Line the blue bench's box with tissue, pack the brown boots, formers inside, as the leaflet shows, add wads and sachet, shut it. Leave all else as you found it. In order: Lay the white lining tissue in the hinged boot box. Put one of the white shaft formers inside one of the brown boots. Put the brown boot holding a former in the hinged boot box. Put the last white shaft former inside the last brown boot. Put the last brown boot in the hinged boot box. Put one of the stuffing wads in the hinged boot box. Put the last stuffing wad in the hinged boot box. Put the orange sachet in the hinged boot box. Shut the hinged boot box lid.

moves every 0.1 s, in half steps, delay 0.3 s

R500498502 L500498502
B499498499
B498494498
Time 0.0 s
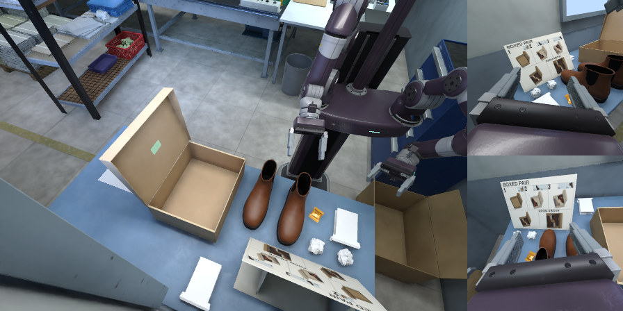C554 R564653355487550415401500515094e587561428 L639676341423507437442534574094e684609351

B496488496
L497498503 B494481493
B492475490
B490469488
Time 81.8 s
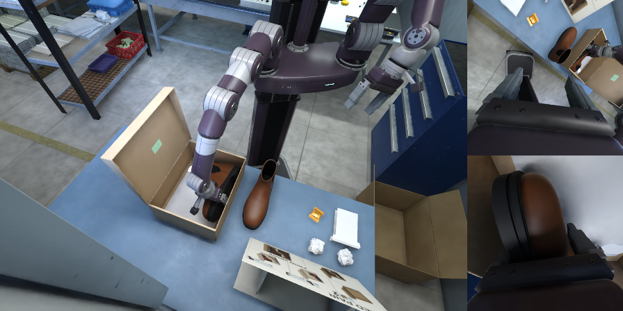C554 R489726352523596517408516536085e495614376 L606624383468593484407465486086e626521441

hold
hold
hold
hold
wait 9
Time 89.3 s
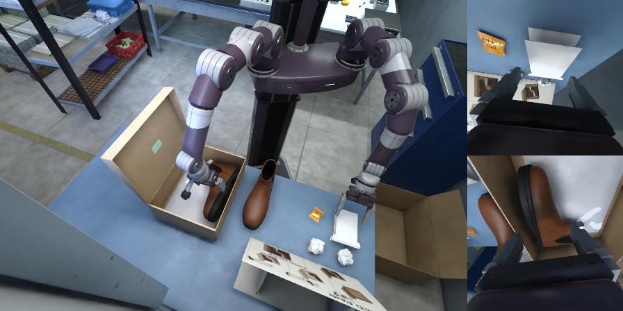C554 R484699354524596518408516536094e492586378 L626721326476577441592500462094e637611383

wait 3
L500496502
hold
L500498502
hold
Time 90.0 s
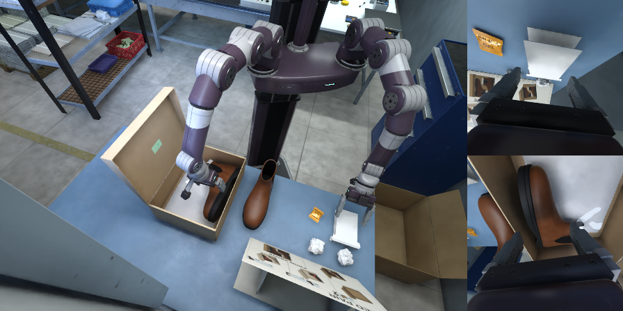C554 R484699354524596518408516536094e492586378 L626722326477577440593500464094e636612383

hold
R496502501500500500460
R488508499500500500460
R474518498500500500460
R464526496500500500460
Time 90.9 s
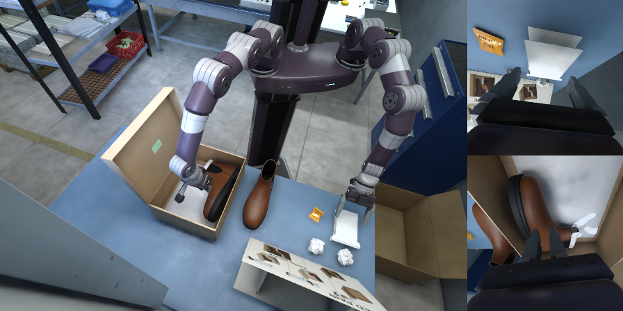C554 R477705353524595518408516536012e488596379 L626722326477577440593500464094e636612383

R502570500
R506570499498500502500
R515552497
R522534495
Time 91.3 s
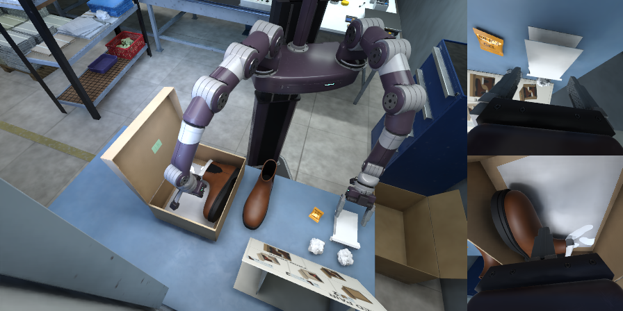C554 R473718352524595518408516537000e487613380 L626722326477577440593500464094e636612383

R524514493
R520500494
R510492500
R497480503
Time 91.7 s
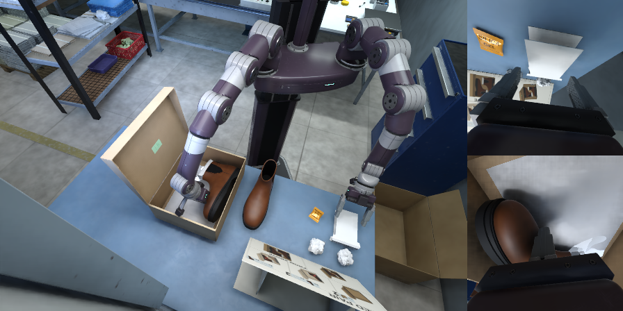C554 R476726350524595518408516537000e490622381 L626722326477577440593500464094e636612383

R488452508
R486422509
R486402509 L502498502
R488398510
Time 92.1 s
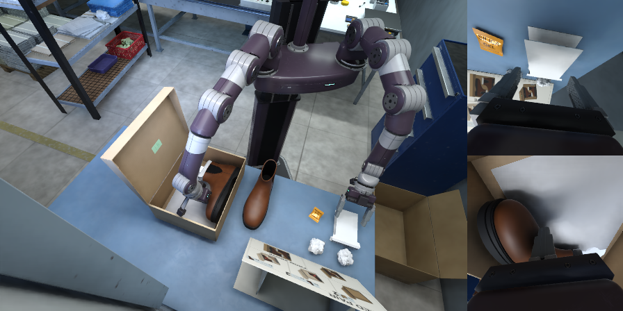C554 R476721350523596517408516536000e489615380 L626722326477577440593500464094e636612383

R490412508
R492436507
R497466503
R500488502
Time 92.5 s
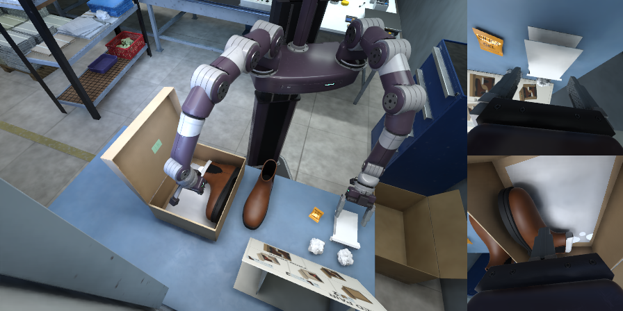C554 R474703351523596517408516537000e487598379 L626722326477577440593500464094e636612383

hold
hold
hold
hold
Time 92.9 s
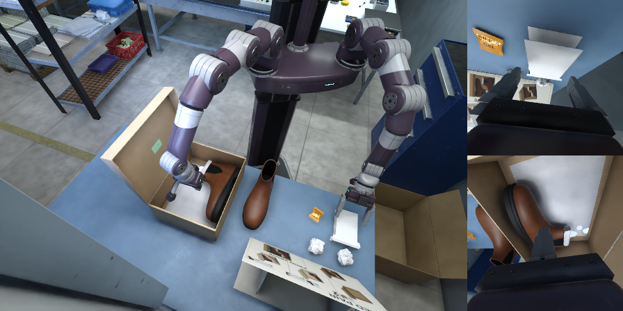C554 R473698352523596517408516537000e487591380 L626722326477577440593500464094e636612383

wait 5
L502500502500498500500
L503506505500496500500
L503512505
L502520500500498500500
L501526494
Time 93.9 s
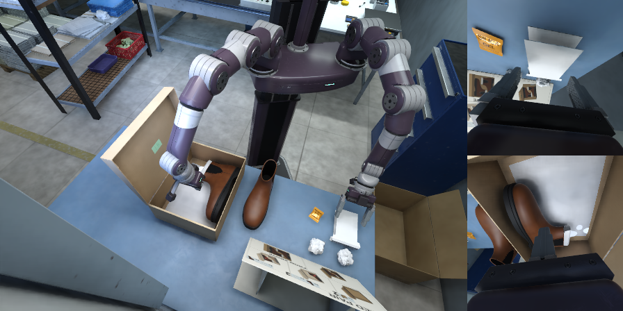C554 R473698352524596518408516537000e487592380 L626722326477577440594500465094e636612383

L498530491
L496528491
L499520496
L500508498498498500500
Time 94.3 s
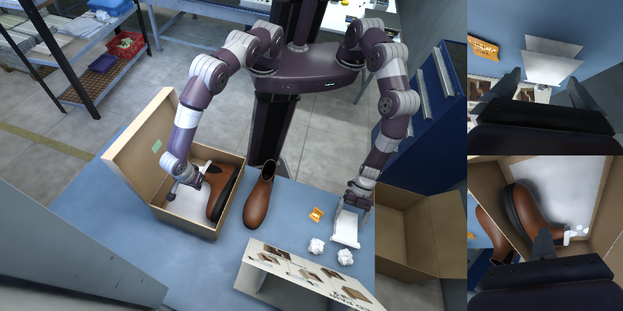C554 R473698352524596518408516537000e487592380 L626728325478577440594500466094e635619384

hold
hold
hold
L502498502500500500497
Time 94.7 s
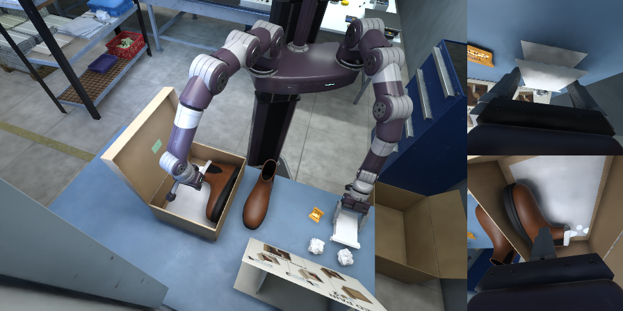C554 R473698352524596518408516537000e487591380 L625731324479577439594500467094e635623385

L502498502500500500496
L502498502500500500497
hold
L502498502500500500497
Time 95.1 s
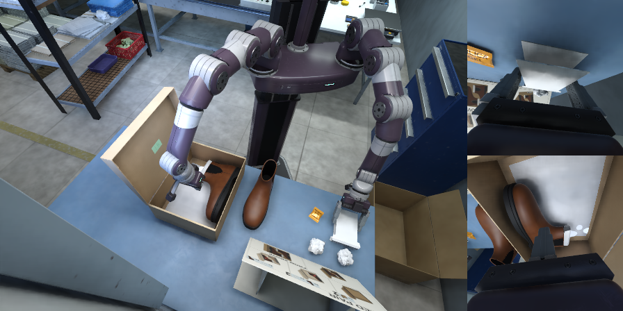C554 R473698352524596518408516537000e487592380 L625731324479577439594500467090e635623385

hold
L502498502500500500497
hold
hold
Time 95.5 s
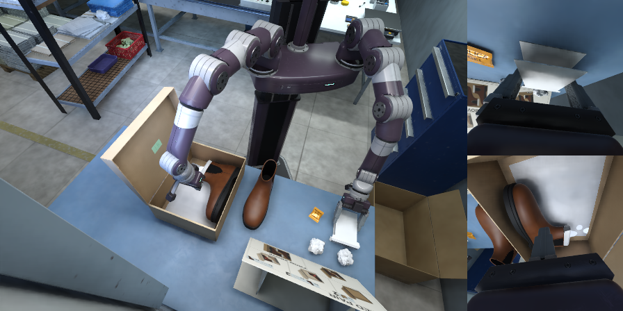C554 R473698352524596518408516537000e487592380 L625731324479577439594500467084e635623385

hold
R502496502500500500540 L502492502
R503496503500500500540 L502480502
R503496503500498500539 L502458502
R505498503498494502500 L499440504
R513498505493484503500 L496436507499504504500
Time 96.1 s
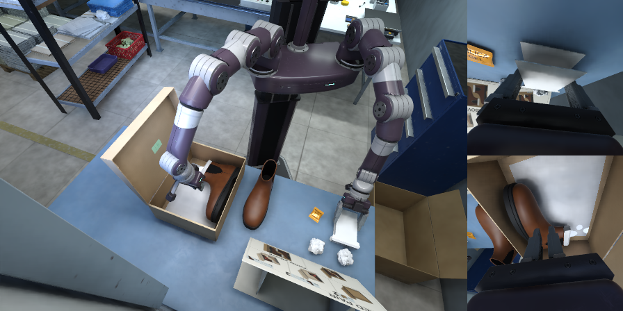C554 R473697352524596518408516537040e487591380 L625730324479577440594500467084e635621385

R525496510491470504500 L493442513499508506500
R535494510488458508500 L490450518496512507500
R541494511486452509500 L486458526496514509500
R544490514484448509500 L483464531498516510500
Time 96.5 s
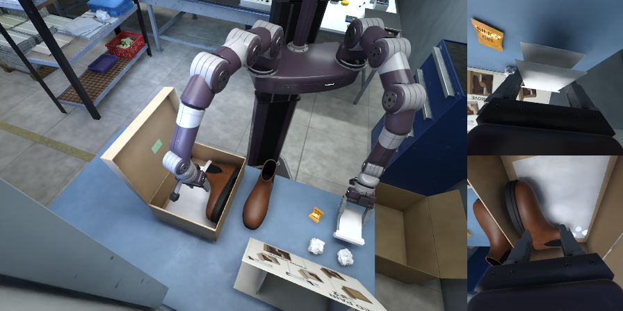C554 R475698352520597517404516524055e489588379 L625717325476576439593501464084e636608383

R546488514482448508500 L479468532499516512500
R546486514481450510500 L476474536499516512500
R546486516481450510500 L475476540499516512500
R548484517479450510500 L475478540499516512500
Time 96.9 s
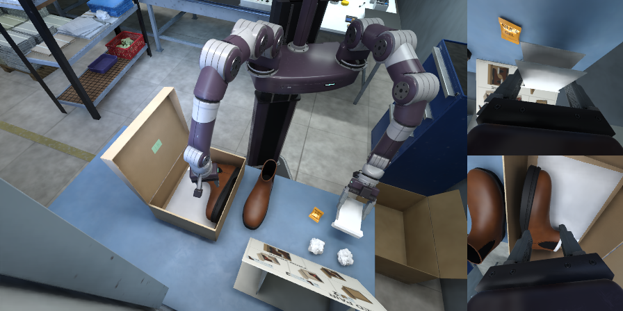C554 R485696355508599510402509484055e496578378 L621709331465573441589506455084e639600383

R548482515479450510500 L473480541499516512500
R546480514481448510500 L473480541501518513500
R548480513481450510500 L473480541501518513500
R551480511482450508500 L473478539499516512500
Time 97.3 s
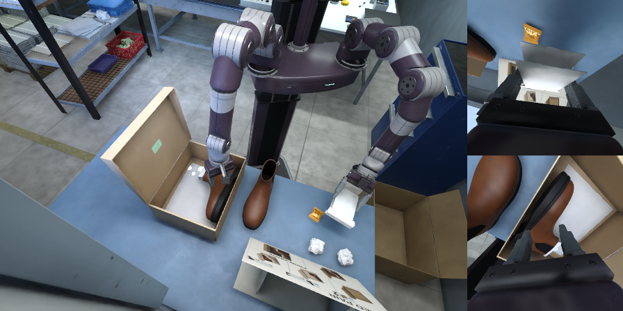C554 R495693357498600495415496447055e504569379 L615704339453569445582513445084e641597384

R555480512483448504500 L475478540500514510500
R554480514481448502500 L477478538502514511500
R556480514482448500500 L477476538501516513500
R558478515482448496500 L477476538499516512500
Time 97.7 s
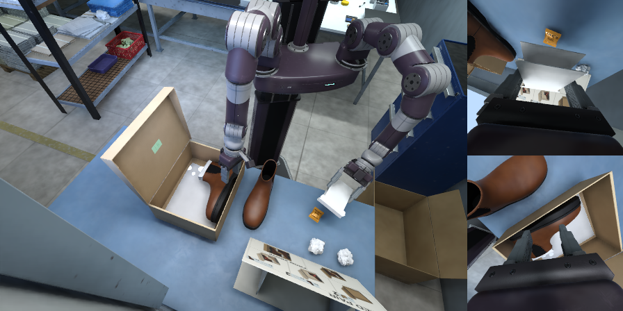C554 R505689360496598480443481420055e511564380 L609700347441565452574519436084e642594384

R560476515483448492500 L478476536499514512500
R560472515484448490500 L478476536499514512500
R562472518482448490500 L480476536500514510500
R561470520480448487500 L480476536500514510500
